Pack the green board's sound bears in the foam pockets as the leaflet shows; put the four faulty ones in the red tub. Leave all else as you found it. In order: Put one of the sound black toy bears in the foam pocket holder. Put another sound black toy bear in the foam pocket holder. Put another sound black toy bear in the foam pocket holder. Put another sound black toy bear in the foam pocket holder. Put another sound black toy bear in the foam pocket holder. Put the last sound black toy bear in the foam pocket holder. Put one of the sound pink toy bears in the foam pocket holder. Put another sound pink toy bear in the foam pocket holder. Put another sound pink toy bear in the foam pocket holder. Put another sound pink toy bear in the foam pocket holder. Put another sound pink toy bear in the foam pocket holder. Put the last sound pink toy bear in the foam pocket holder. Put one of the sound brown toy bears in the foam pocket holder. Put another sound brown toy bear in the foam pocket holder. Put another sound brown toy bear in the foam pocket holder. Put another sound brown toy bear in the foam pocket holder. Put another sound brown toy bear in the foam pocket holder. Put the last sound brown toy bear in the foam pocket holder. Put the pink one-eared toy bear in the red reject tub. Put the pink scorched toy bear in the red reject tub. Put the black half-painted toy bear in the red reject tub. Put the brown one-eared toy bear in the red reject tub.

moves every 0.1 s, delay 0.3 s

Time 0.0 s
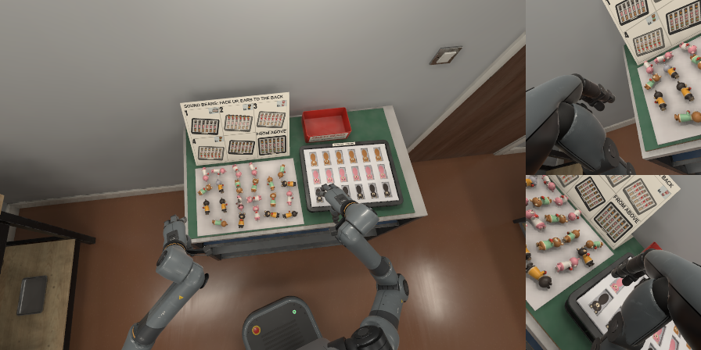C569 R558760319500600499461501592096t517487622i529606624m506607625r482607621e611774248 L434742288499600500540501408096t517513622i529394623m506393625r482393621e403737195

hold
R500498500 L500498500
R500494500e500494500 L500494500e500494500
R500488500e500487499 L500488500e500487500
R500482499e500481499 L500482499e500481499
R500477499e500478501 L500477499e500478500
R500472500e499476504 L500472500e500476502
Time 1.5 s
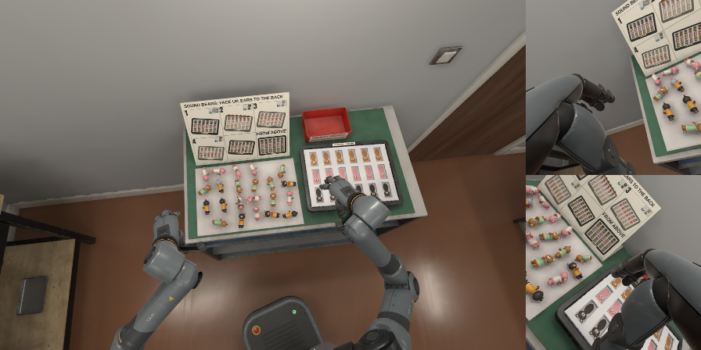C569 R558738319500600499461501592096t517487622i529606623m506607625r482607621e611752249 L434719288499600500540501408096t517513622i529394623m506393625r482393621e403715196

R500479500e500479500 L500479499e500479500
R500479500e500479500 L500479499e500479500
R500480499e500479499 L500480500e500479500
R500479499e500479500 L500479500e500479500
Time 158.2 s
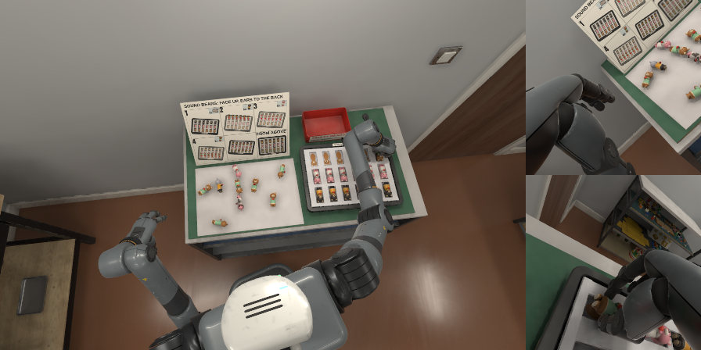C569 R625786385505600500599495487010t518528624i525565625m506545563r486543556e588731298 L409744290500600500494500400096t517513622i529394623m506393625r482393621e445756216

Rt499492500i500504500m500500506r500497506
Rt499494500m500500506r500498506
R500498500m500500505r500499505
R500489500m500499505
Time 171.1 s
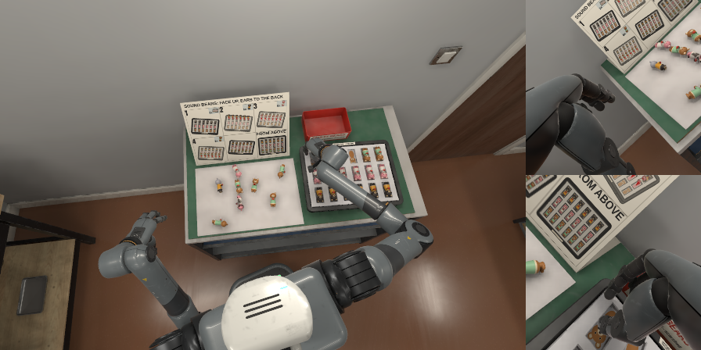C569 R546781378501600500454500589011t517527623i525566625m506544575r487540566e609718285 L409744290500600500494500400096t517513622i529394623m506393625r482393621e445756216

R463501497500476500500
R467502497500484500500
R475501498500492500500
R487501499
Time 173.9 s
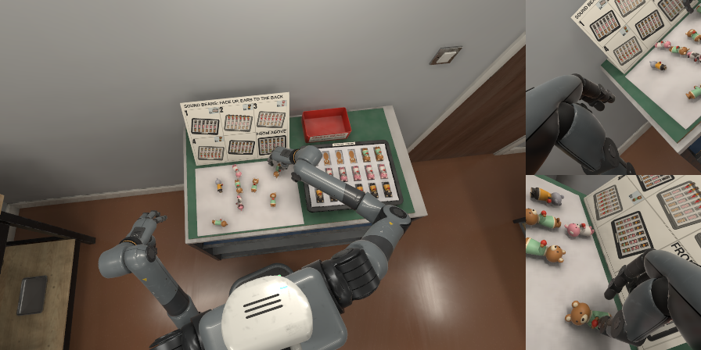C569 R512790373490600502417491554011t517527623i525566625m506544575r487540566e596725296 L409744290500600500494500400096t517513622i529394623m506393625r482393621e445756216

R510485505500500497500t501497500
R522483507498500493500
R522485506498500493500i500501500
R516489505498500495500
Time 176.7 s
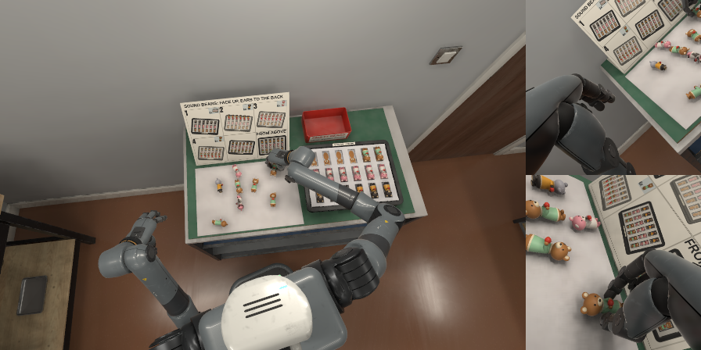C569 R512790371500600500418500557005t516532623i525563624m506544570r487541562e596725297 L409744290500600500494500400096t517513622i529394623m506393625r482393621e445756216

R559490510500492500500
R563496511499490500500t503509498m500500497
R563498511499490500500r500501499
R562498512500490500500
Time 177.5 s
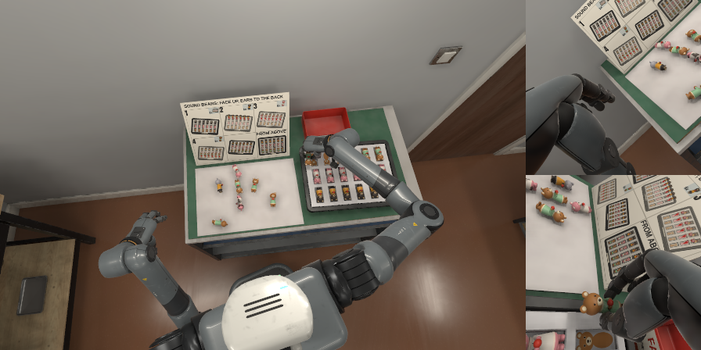C569 R553776378500600500408499539005t517532623i525563624m506544564r487542557e611705293 L409744290500600500494500400096t517513622i529394623m506393625r482393621e445756216

R559501510500491500500
R553503509500494499500
R541506507
R527509505499499499500
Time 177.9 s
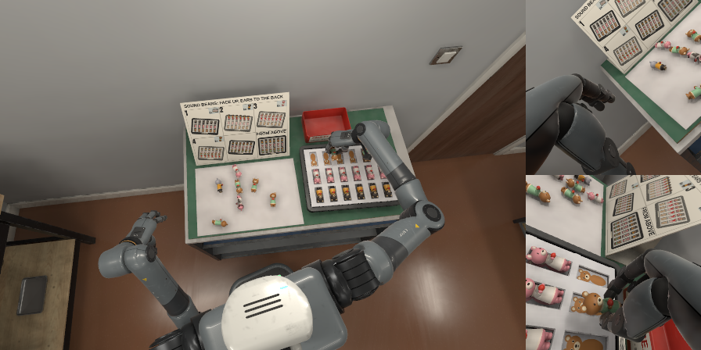C569 R580775382499600500403499524006t517532623i525563624m506545564r486543556e609706295 L409744290500600500494500400096t517513622i529394623m506393625r482393621e445756216

R514508502
R505504501
hold
R500500500500500499500
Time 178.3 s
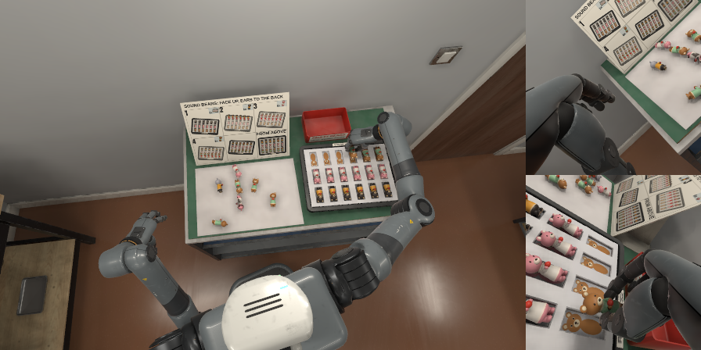C569 R595778385499600500402499520006t517532623i525563624m506545564r486543556e605708301 L409744290500600500494500400096t517513622i529394623m506393625r482393621e445756216

hold
R500503499500501500500
R502509496500504500500
R502514496500505500500
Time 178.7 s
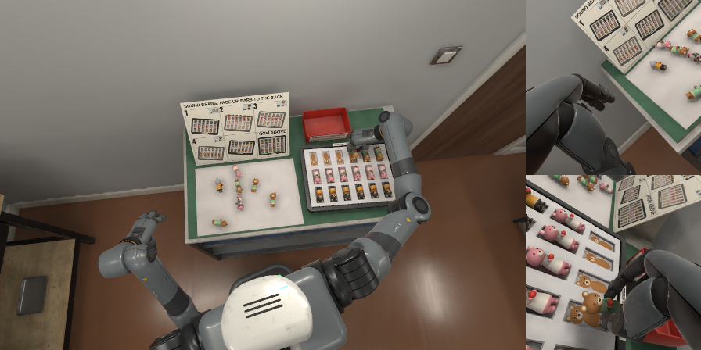C569 R596779385500600499402500520006t517532623i525563624m506545564r486543556e604708301 L409744290500600500494500400096t517513622i529394623m506393625r482393621e445756216

R502515497500505500500
R501512499501504500500t501505499i500495499
R500507499t499500500i500499500
R499503500t500499500i500501500
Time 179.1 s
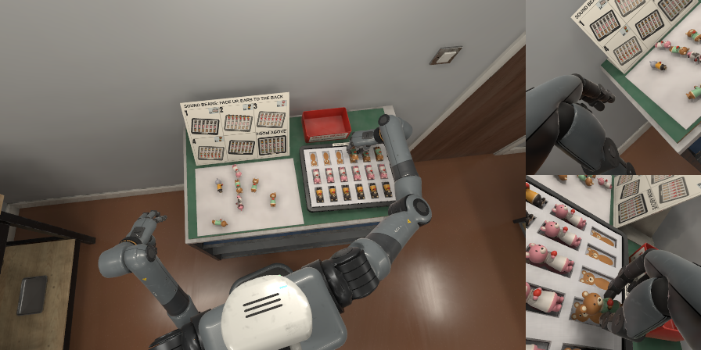C569 R596783384500600499403500525006t517532623i525563624m506545564r486543556e605710299 L409744290500600500494500400096t517513622i529394623m506393625r482393621e445756216

Rt500498500i500501500
R500500500t501498500i500502500
Rt500497500i500503500
Rt500492500i500507500m500499504r500499504
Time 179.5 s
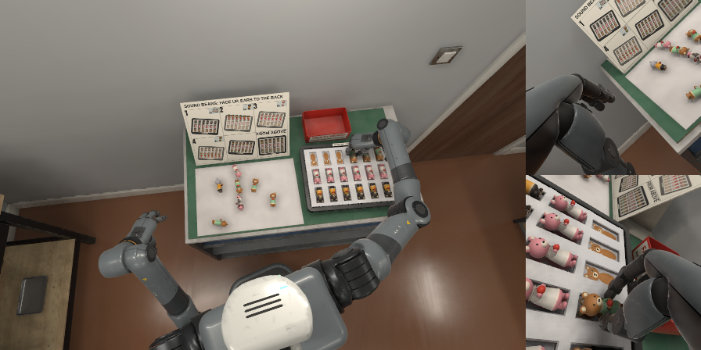C569 R596786384500600500404500528008t516530624i525564625m506545564r486543556e605711298 L409744290500600500494500400096t517513622i529394623m506393625r482393621e445756216

Ri500505500m500499507r500499505
Rm500499507r500499505
Rm500500506r500499505
R500495500m500500504r500499505
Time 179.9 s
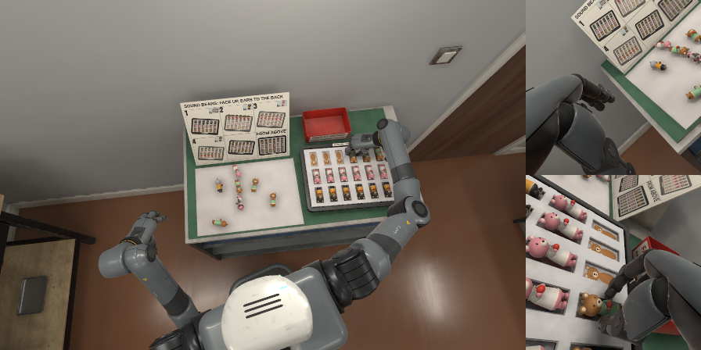C569 R596786384500600500404500528016t517525624i526570625m506544566r487542559e605711298 L409744290500600500494500400096t517513622i529394623m506393625r482393621e445756216

R500485499m500500503r500499504
R491478497t501503500i500498500e513485492
R473476492t501507499i500495499m500500499r500500499
R456483487499501500500t500502500i500499500m500500501r500500501
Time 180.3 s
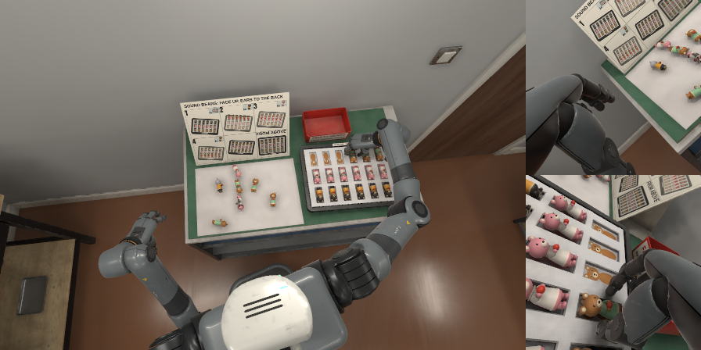C569 R596784384500600500404500528019t516522624i526571625m506543574r487540565e606710297 L409744290500600500494500400096t517513622i529394623m506393625r482393621e445756216

R445493483499502500500t500499500r500500501
R440501482500503501500
R438504482500504501500e505495494
R438503482500504501500
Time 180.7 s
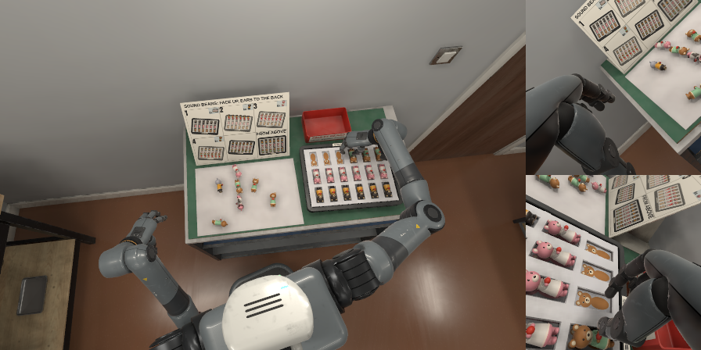C569 R583776380501600500404501529014t517525623i525568624m506543574r487540566e613704291 L409744290500600500494500400096t517513622i529394623m506393625r482393621e445756216

R439503481500504501500
R439503481500504501500
R439503482501504500500
R438503482501504501500
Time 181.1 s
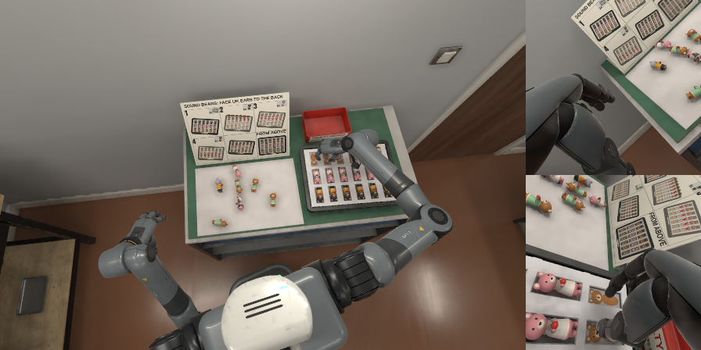C569 R557778373500600499406501534017t517523623i526569625m506543575r487540567e614703290 L409744290500600500494500400096t517513622i529394623m506393625r482393621e445756216

R438503482500504501500
R439503482500504501500
R439503482500504500500
R442503483500504500500
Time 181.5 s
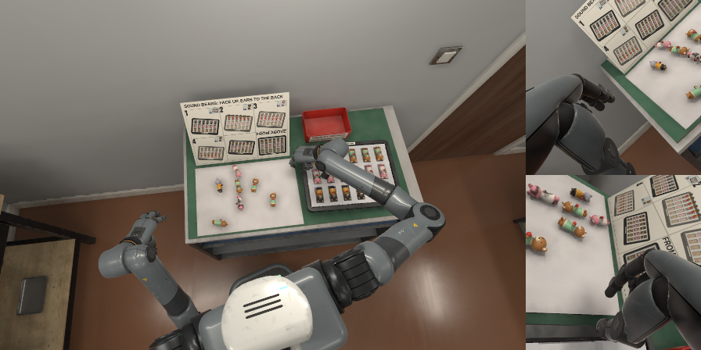C569 R530779365500600500408500540017t517523623i526569625m506543575r487540567e609709293 L409744290500600500494500400096t517513622i529394623m506393625r482393621e445756216

R447502484
R458502487501502501500
R471502491
R484501495
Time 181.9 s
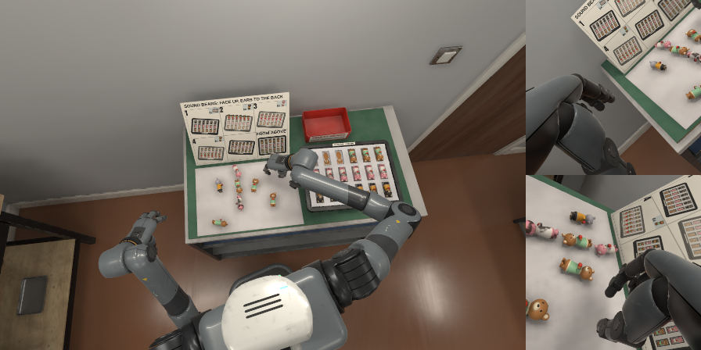C569 R505781357500600499411501545017t517523623i526569625m506543575r487540567e598723297 L409744290500600500494500400096t517513622i529394623m506393625r482393621e445756216

hold
hold
R500500500
hold
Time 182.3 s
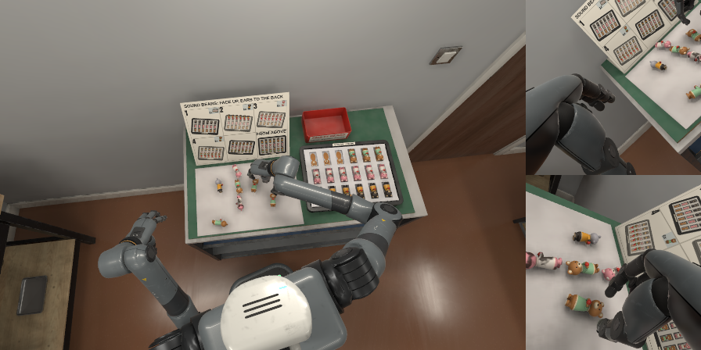C569 R494781354500600500411500546017t517523623i526569625m506543575r487540567e592727298 L409744290500600500494500400096t517513622i529394623m506393625r482393621e445756216

R497503497
R491508492
R488513489
R488516490
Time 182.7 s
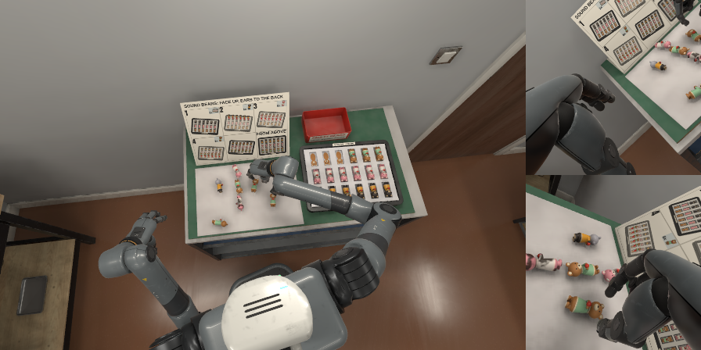C569 R494781354500600500411500546017t517523623i526569625m506543575r487540567e592728298 L409744290500600500494500400096t517513622i529394623m506393625r482393621e445756216

R491518492
R496520496
R500518499t500505500i500496500
R501514500
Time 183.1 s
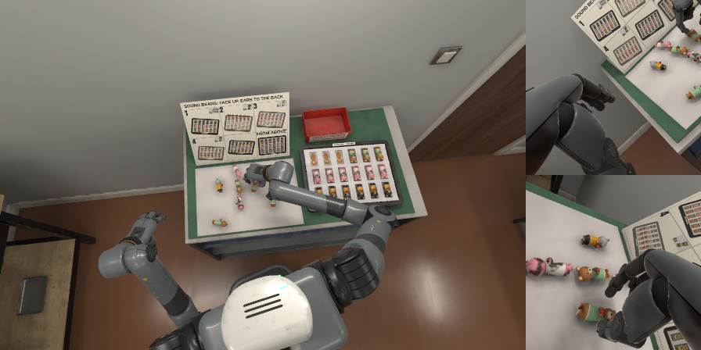C569 R489787350500600500411500546017t517523623i526569625m506543575r487540567e588732296 L409744290500600500494500400096t517513622i529394623m506393625r482393621e445756216

R500508500i500495500
Rt500504500i500495500
Ri500495500
Rt500501500i500499500
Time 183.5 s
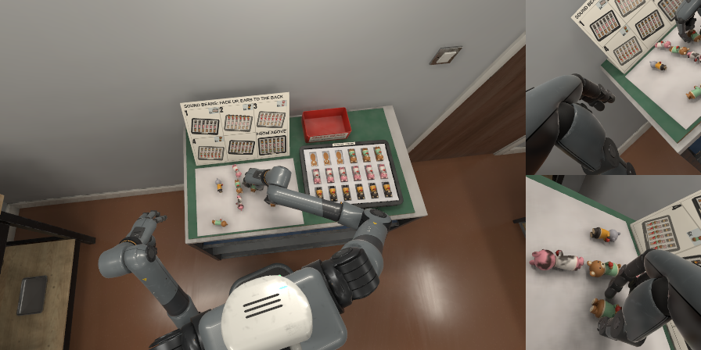C569 R489794350500600500411500546011t517527623i525566625m506543575r487540567e587734295 L409744290500600500494500400096t517513622i529394623m506393625r482393621e445756216

Rt501504498i500496498m500500498r500500499
R500494500t501508498i499492497m500500497r500500497
R500483500t501510498i499490497m500500497
R507470503500502500500m500500497r500500497
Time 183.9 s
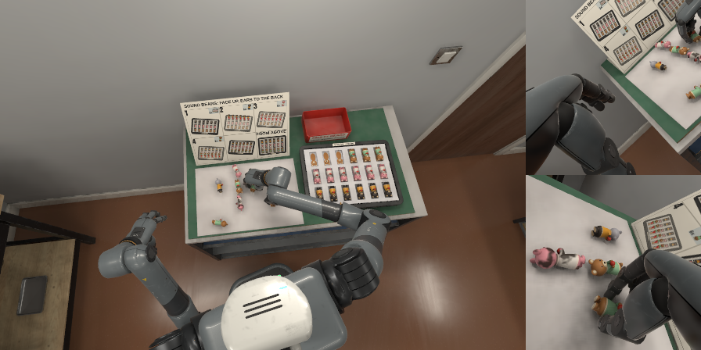C569 R488794349500600500411500546009t517528623i525564625m506543575r487540567e587734295 L409744290500600500494500400096t517513622i529394623m506393625r482393621e445756216

R519459507500508500500m500500497r500500497
R530463510499515500500m500500497r500500497
R535480511499523500500m500500497r500500497
R535494511500528499500
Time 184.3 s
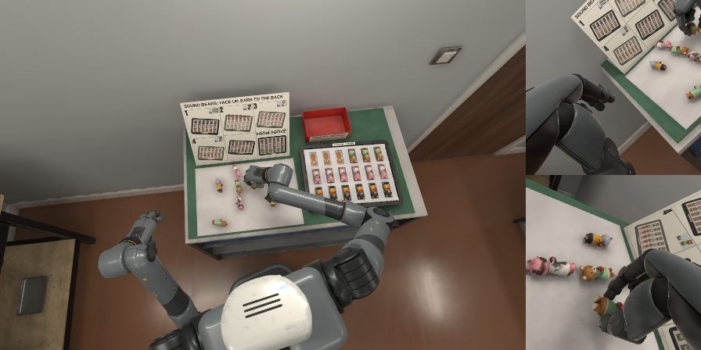C569 R492783351500600500414500551007t516530623i525563625m506543571r487540563e592731295 L409744290500600500494500400096t517513622i529394623m506393625r482393621e445756216

R531499511500529499500t502510497m500500497r500501497
R527499510500529500500
R527500510500530500500m500500497r500501498
R527501509500530499500
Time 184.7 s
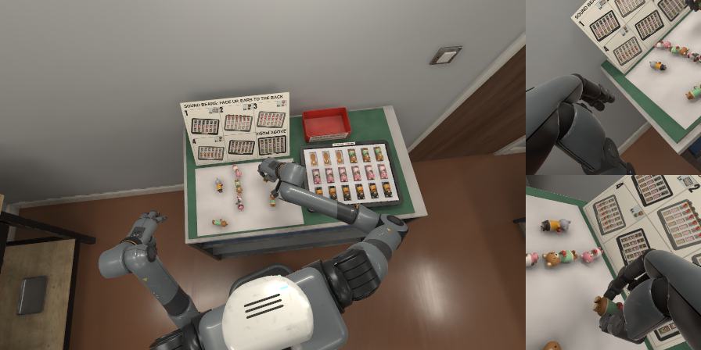C569 R507777356500600500438500579007t516530623i525563625m506544567r487541559e597731287 L410744290500600500494500400096t517513622i529394623m506393625r482393621e445756216

R528501510500530499500t503509498i499490497m500501498r500501499
R527500510500529499500
R527500510500529500500
R527500510500530500500e490509496
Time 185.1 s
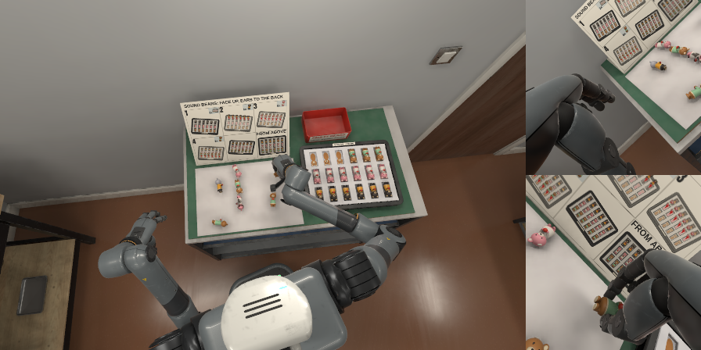C569 R518777360500600500477500597007t516530623i525563625m506544564r487542557e595737280 L409744290500600500494500400096t517513622i529394623m506393625r482393621e445756216

R527501509500530499500
R527500509500529499500
R527500509499529499500
R527500510499530499500
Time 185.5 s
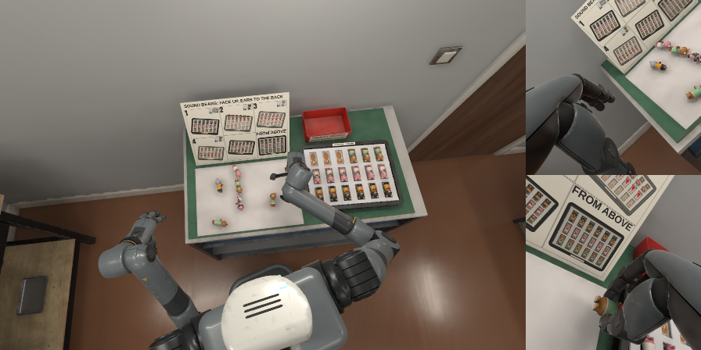C569 R530777364499600500520500598008t517530623i525563625m506545564r487542557e591741278 L409744290500600500494500400096t517513622i529394623m506393625r482393621e445756216

R527500510500530499500
R527500510500530500500e485505509
R527500510500529500500
R527500509500529499500
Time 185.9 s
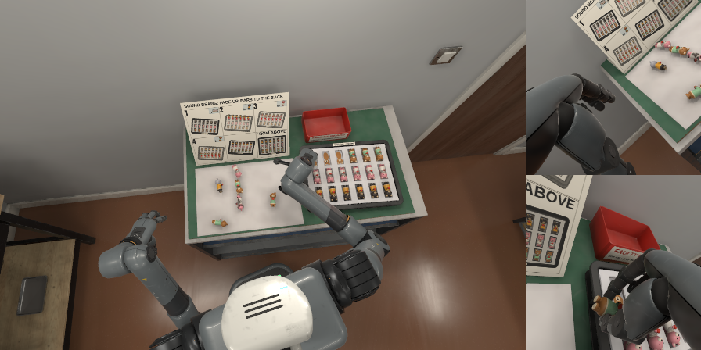C569 R542776368500600500560500580008t517530623i525563625m506545564r487542557e584744279 L409744290500600500494500400096t517513622i529394623m506393625r482393621e445756216

R527499509500529499500
R527499510499529499500
R527500510499529500500
R528500510500529500500
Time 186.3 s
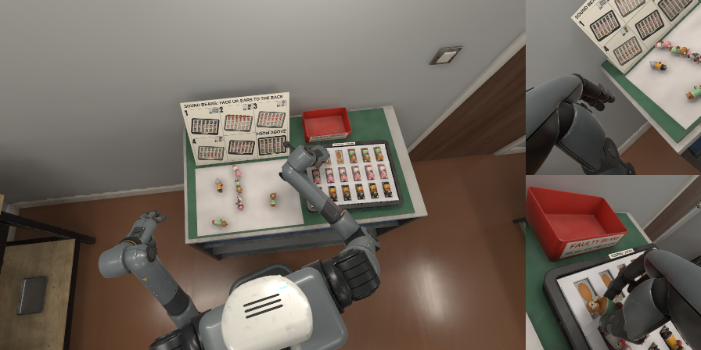C569 R554776372500600500588500547008t517530623i525563625m506545564r487542557e578746284 L409744290500600500494500400096t517513622i529394623m506393625r482393621e445756216

R531498511501530499500e473499517
R535499512500528499500e469498517
R541503514499523500500e482493519
R539506513500516499500e498490517
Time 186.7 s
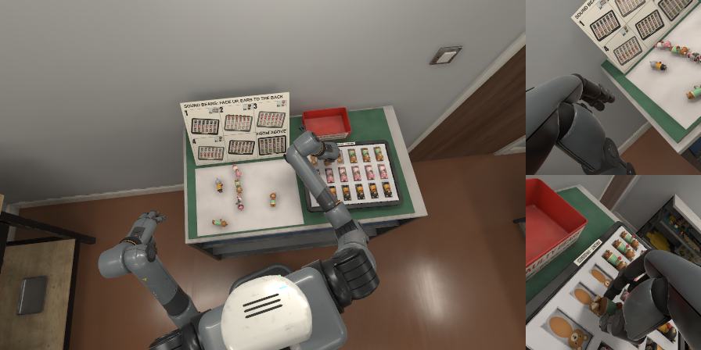C569 R566775376500600500600500505008t517530623i525563625m506545564r487542557e569746291 L409744290500600500494500400096t517513622i529394623m506393625r482393621e445756216

R530509510500508499500
R517508506
R507504502
R501500500501500499500
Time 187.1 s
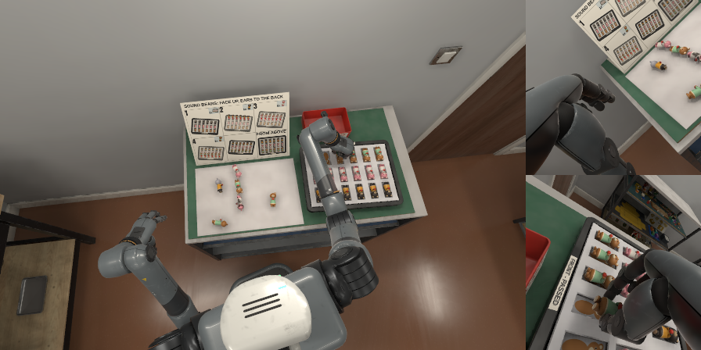C569 R581778381500600499598500480008t517530623i525563625m506545564r487542557e565742297 L409744290500600500494500400096t517513622i529394623m506393625r482393621e445756216

hold
hold
R499506501500497500500
R498513501500494500500
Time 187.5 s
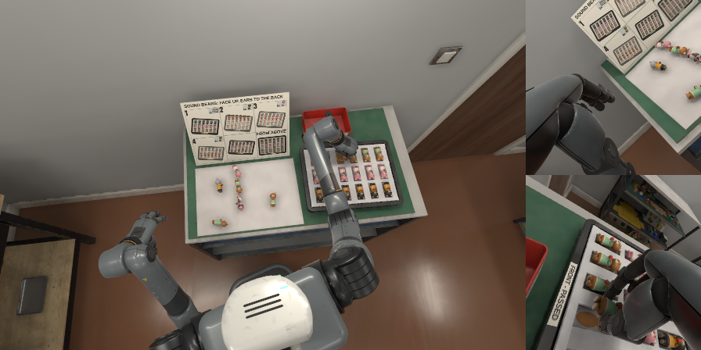C569 R583779382500600500598500480008t517530623i525563625m506545564r487542557e565742298 L409744290500600500494500400096t517513622i529394623m506393625r482393621e445756216

R498515500500493500500
R499513500500495500500t502507499i499493498
R499510500500497500500t501502499i500498499
R500506500t500499500i500501500
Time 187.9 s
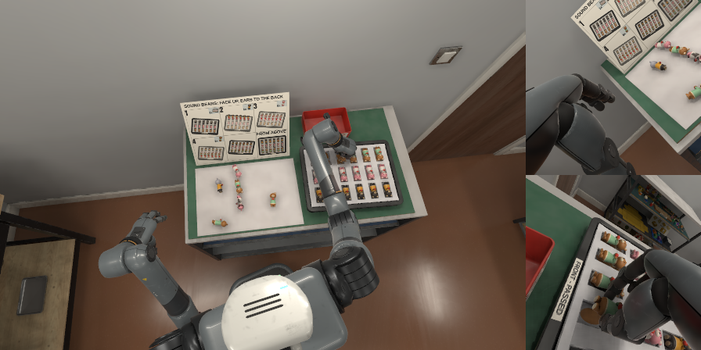C569 R582783382500600500599500487008t517530623i525563625m506545564r487542557e566743296 L409744290500600500494500400096t517513622i529394623m506393625r482393621e445756216

Rt500499500i500501500
R500500500t500498500i500502500
Rt500498500i500502500
Rt500495500i500506500m500500502r500499501
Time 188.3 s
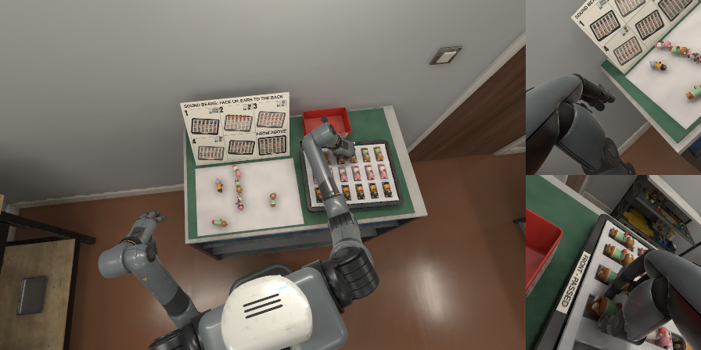C569 R582786382500600499599500489010t516528623i525564625m506545564r487542557e566743295 L409744290500600500494500400096t517513622i529394623m506393625r482393621e445756216

Rt500495500m500499506r500499505
Rm500499507r500499505
Ri500502500m500499507r500499506
R500498500m500500505r500499505
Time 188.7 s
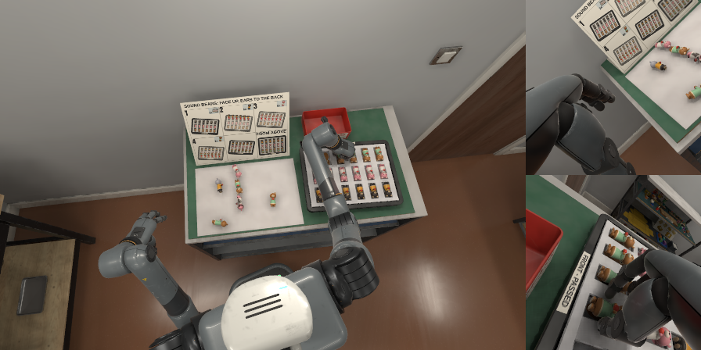C569 R582786382500600500599500489017t516524623i526569625m506544566r487541559e566743295 L409744290500600500494500400096t517513622i529394623m506393625r482393621e445756216

R500489500
R496479499500499500500t501501500i500498500m500501502r500500502
R479477495500494500500t501504499i500496499
R462480491500488500500t500501500i500498500r500500501
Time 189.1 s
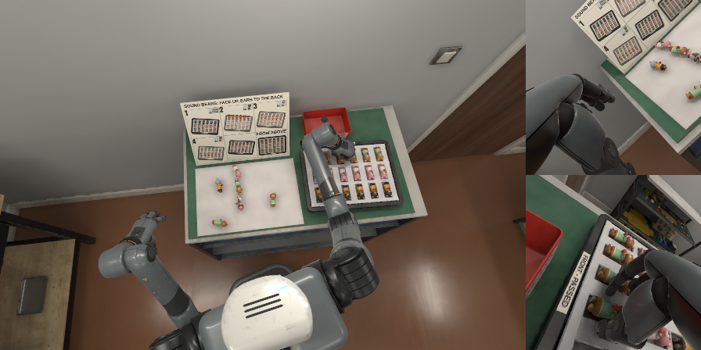C569 R582785382500600499599500489019t516522623i526571625m506543574r487540566e566743295 L409744290500600500494500400096t517513622i529394623m506393625r482393621e445756216

R456489490500481500500t500503500i500498500e499509486
R459497491500475500500t500506499i499495499m500500498r500500498e505508483
R465502492500472500500t500499500i500501500m500500501r500501500e509507481
R471503494500471501500m500500501r500500501e511505483
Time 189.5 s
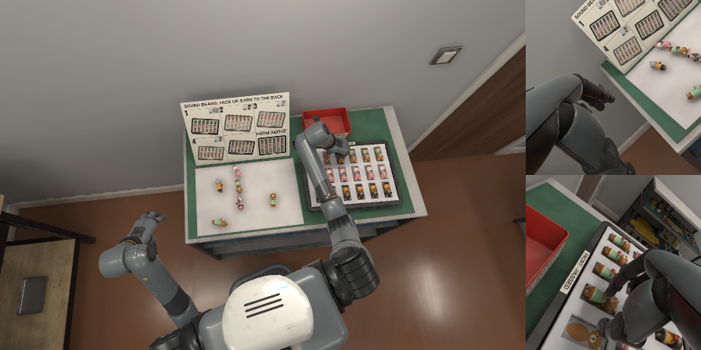C569 R569776379500600500600500506016t517524623i525568625m506544575r487540567e565746292 L409744290500600500494500400096t517513622i529394623m506393625r482393621e445756216

R473503494499472501500t500496501r500500501e513504484
R473502494500472500500e514503486
R473501494500472500500e515501487
R473501494500471501500
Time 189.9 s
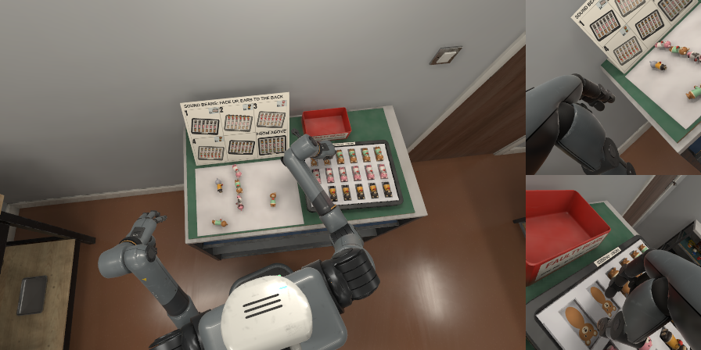C569 R556777377500600500589500546016t517524623i526569625m506544575r487540567e570748284 L409744290500600500494500400096t517513622i529394623m506393625r482393621e445756216

R474501494500472501500
R474502494500472501500
R474501494500472500500
R474501494500472500500
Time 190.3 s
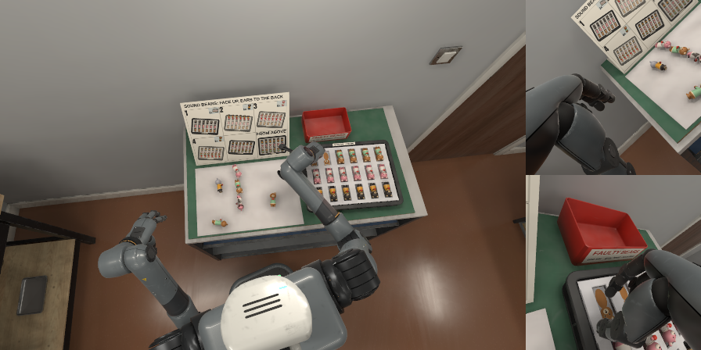C569 R544778374500600500562500579017t517523624i526569625m506544575r487540567e576748279 L409744290500600500494500400096t517513622i529394623m506393625r482393621e445756216

R473502494500472501500
R473502494500472501500e516493501
R474501495500472501500
R474501495500471501500
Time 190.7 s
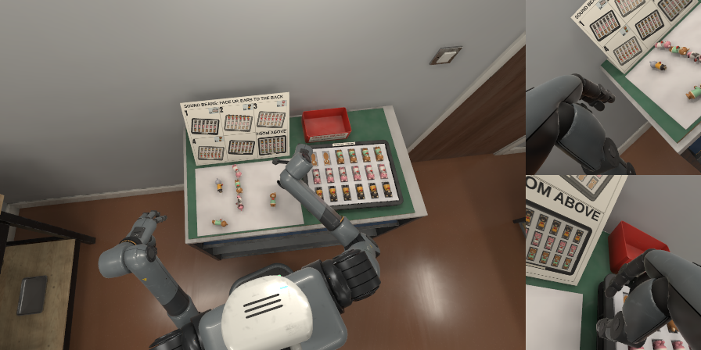C569 R532779372501600500524500597017t517523624i526569625m506544575r487540567e581747277 L409744290500600500494500400096t517513622i529394623m506393625r482393621e445756216

R474501495500471501500
R473502494500472501500
R473501495500472501500
R474501495500472500500
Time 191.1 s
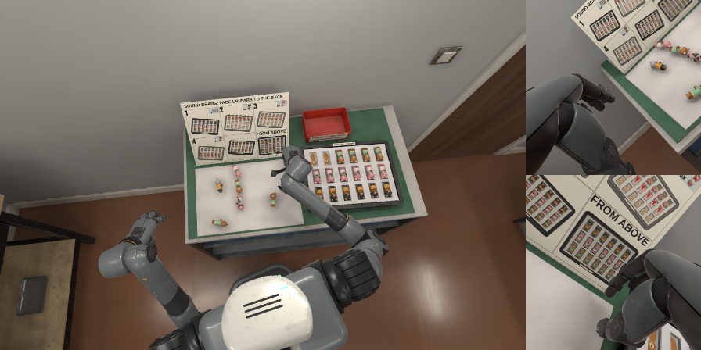C569 R521780369501600500481500598017t517523624i526569625m506544575r487540567e587743280 L409744290500600500494500400096t517513622i529394623m506393625r482393621e445756216

R474501495500472500500
R474501495500472501500
R474501495500472501500
R474501495500472501500
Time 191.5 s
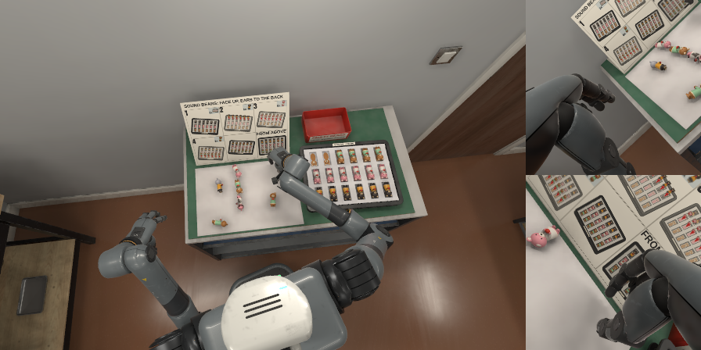C569 R509780367501600500443501582017t517523624i526569625m506544575r487540567e589739286 L409744290500600500494500400096t517513622i529394623m506393625r482393621e445756216

R473501495500472500500
R473501496500472500500
R471501495499471500500
R468501494499472501500
